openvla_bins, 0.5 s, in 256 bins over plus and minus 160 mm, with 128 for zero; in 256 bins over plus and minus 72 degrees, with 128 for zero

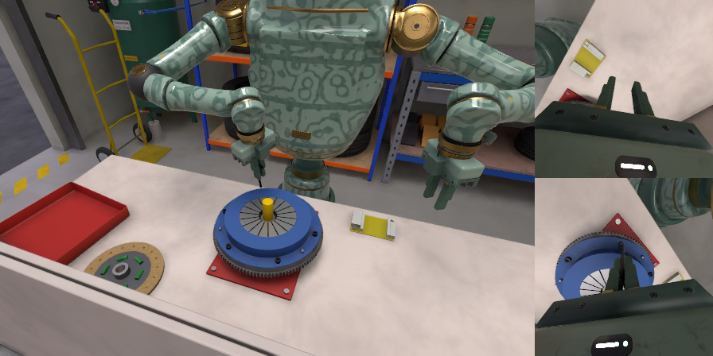R -22 -14 831, 13 72 68, 75 -52 41, 6. L 366 44 652, 2 80 60, 17 59 -79, 30. Base. Camera 642, -1 -80 -60

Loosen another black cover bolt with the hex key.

124 139 134 128 128 128 0 128 128 128 128 128 128 69 128 128 128
